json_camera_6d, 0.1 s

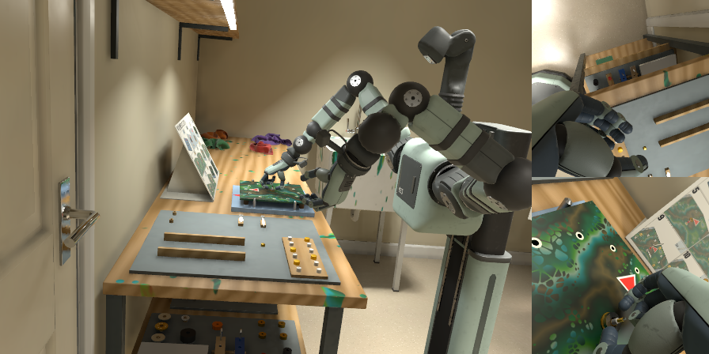R 22 48 1675, -10 97 24, -99 -8 -8, 13, tips 15 21 90, 14 57 92, 6 37 62, -8 34 56. L 79 22 904, -62 -1 78, -6 -100 -6, 25, tips 12 -21 105, 18 -58 106, 4 -58 106, -10 -58 102. Base. Camera 500, 9 -97 -24
{"right": {"position": [0.022, 0.048, 1.675], "rotation": [0.063, 0.248, -0.967, -0.993, -0.077, -0.084], "gripper": 0.013, "thumb": [0.015, 0.021, 0.090], "index": [0.014, 0.057, 0.092], "middle": [0.006, 0.037, 0.062], "ring": [-0.008, 0.034, 0.056]}, "left": {"position": [0.079, 0.022, 0.904], "rotation": [-0.778, 0.086, -0.622, -0.063, -0.996, -0.059], "gripper": 0.025, "thumb": [0.012, -0.021, 0.105], "index": [0.018, -0.058, 0.106], "middle": [0.004, -0.058, 0.106], "ring": [-0.010, -0.058, 0.102]}, "base": [0.000, 0.000, 0.000]}

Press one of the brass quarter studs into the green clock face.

{"right": {"position": [0.021, 0.048, 1.676], "rotation": [0.500, 0.255, -0.827, -0.861, 0.042, -0.507], "gripper": 0.014, "thumb": [0.015, 0.021, 0.090], "index": [0.014, 0.057, 0.092], "middle": [0.006, 0.037, 0.062], "ring": [-0.008, 0.034, 0.056]}, "left": {"position": [0.080, 0.021, 0.905], "rotation": [-0.778, 0.086, -0.622, -0.063, -0.996, -0.058], "gripper": 0.025, "thumb": [0.012, -0.020, 0.105], "index": [0.018, -0.058, 0.106], "middle": [0.004, -0.058, 0.106], "ring": [-0.010, -0.058, 0.102]}, "base": [0.000, 0.000, 0.000]}
